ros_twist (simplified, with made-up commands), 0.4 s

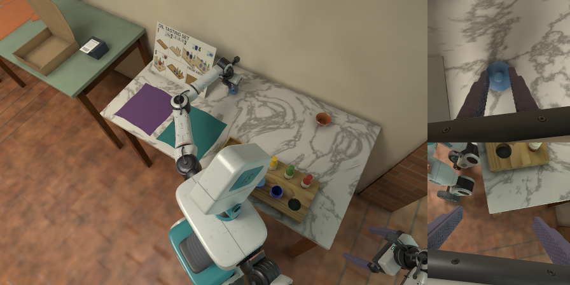R 399 -350 220, -4 42 -91, 100 9 0, 128. L 546 621 37, 29 11 -95, 38 -93 0, 36. Base. Camera -59 -219 1246, 22 43 -87, 83 -55 -6

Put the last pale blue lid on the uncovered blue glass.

right_twist: {linear: {x: 0.000, y: 0.000, z: 0.000}, angular: {x: 0.00, y: 0.00, z: 0.00}}
right_gripper: {position: 0.128}
left_twist: {linear: {x: 0.002, y: 0.001, z: -0.011}, angular: {x: 0.02, y: 0.00, z: 0.00}}
left_gripper: {position: 0.031}
cmd_vel: {linear: {x: 0.000, y: 0.000}, angular: {z: 0.000}}
